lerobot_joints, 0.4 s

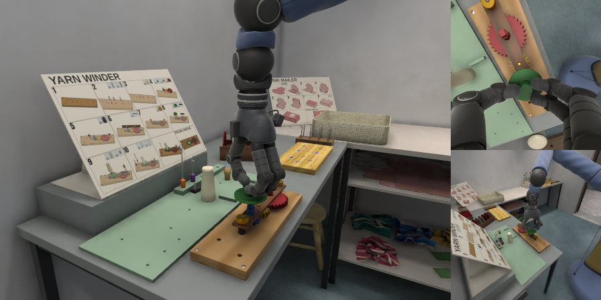R joints -6 117 -3 126 -67 15 -16, 503 -580 105, 0 -1 -100, -82 57 0, 16, tips 0 -21 159, 15 18 160, -15 18 161. Torso joints 569. Base. Camera 320 -13 373, 38 -88 -29, -92 -39 0
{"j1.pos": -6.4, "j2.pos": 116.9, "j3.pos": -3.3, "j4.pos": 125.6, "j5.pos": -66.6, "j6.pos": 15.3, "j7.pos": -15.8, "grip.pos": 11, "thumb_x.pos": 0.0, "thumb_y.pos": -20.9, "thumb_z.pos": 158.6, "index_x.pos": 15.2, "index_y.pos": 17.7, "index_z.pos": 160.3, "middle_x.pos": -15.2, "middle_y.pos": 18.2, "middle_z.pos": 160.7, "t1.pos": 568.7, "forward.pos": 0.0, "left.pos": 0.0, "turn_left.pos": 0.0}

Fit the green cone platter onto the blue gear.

{"j1.pos": -6.9, "j2.pos": 116.5, "j3.pos": -3.2, "j4.pos": 125.6, "j5.pos": -66.2, "j6.pos": 15.0, "j7.pos": -15.8, "grip.pos": 1, "thumb_x.pos": 0.0, "thumb_y.pos": -14.9, "thumb_z.pos": 155.4, "index_x.pos": 15.2, "index_y.pos": 12.9, "index_z.pos": 158.1, "middle_x.pos": -15.2, "middle_y.pos": 12.4, "middle_z.pos": 158.2, "t1.pos": 568.9, "forward.pos": 0.0, "left.pos": 0.0, "turn_left.pos": 0.0}
